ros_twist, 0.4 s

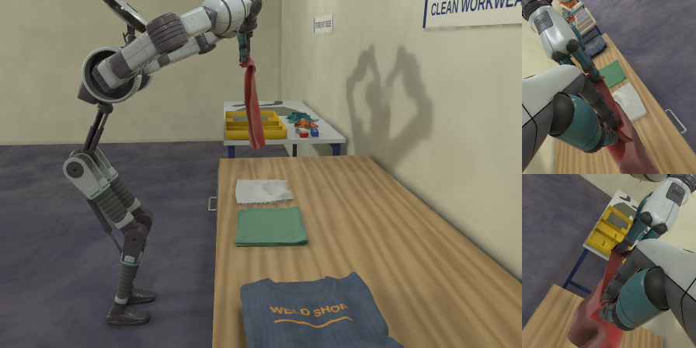R 631 -128 1330, -1 3 -100, 5 100 3, 1, tips 21 47 153, 27 69 156, 6 67 154. L 635 30 1332, 0 -3 -100, 0 100 -3, 0, tips 20 -49 154, 30 -69 155, 6 -67 156. Base. Camera 544 -2194 1417, 7 95 -29, 100 -8 0

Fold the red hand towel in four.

right_twist: {linear: {x: 0.000, y: 0.000, z: 0.000}, angular: {x: 0.00, y: 0.00, z: 0.00}}
right_gripper: {position: 0.000}
right_thumb: {thumb_x: 0.000, thumb_y: 0.000, thumb_z: 0.000}
right_index: {index_x: 0.000, index_y: 0.000, index_z: 0.000}
right_middle: {middle_x: 0.000, middle_y: 0.000, middle_z: 0.000}
left_twist: {linear: {x: 0.000, y: 0.000, z: 0.000}, angular: {x: 0.00, y: 0.00, z: 0.00}}
left_gripper: {position: 0.000}
left_thumb: {thumb_x: 0.000, thumb_y: 0.000, thumb_z: 0.000}
left_index: {index_x: 0.000, index_y: 0.000, index_z: 0.000}
left_middle: {middle_x: 0.000, middle_y: 0.000, middle_z: 0.000}
cmd_vel: {linear: {x: 0.000, y: 0.000}, angular: {z: 0.000}}
